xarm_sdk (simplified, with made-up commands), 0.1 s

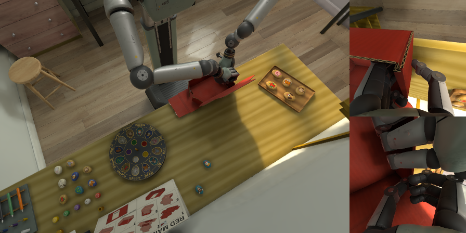R 479 164 76, 20 61 -77, -8 79 60, 0, tips 0 15 135, 23 11 108, 0 11 108, -23 11 109. L 418 172 27, 32 -21 -92, 9 98 -20, 5, tips 0 16 145, 23 -9 145, 0 -7 146, -23 -6 146. Base. Camera 804 -359 976, -31 13 -94, 49 87 -4
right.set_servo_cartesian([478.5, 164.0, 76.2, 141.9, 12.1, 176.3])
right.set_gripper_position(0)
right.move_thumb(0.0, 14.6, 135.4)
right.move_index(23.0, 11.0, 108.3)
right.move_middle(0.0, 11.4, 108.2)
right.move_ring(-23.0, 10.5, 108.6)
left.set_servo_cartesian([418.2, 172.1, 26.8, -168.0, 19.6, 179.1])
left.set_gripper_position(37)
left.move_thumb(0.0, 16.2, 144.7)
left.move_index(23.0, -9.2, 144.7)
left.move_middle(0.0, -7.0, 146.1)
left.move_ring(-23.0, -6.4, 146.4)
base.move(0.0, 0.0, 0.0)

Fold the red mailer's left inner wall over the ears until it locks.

right.set_servo_cartesian([476.3, 162.0, 65.0, 143.0, 11.7, 176.7])
right.set_gripper_position(48)
right.move_thumb(0.0, -14.4, 150.4)
right.move_index(23.0, 10.9, 108.6)
right.move_middle(0.0, 12.1, 108.9)
right.move_ring(-23.0, 10.6, 108.6)
left.set_servo_cartesian([418.9, 171.6, 27.1, -167.9, 19.6, 179.1])
left.set_gripper_position(0)
left.move_thumb(0.0, 9.4, 142.7)
left.move_index(23.0, -7.7, 143.8)
left.move_middle(0.0, -2.2, 144.1)
left.move_ring(-23.0, -3.9, 145.4)
base.move(-0.1, 0.0, 0.0)
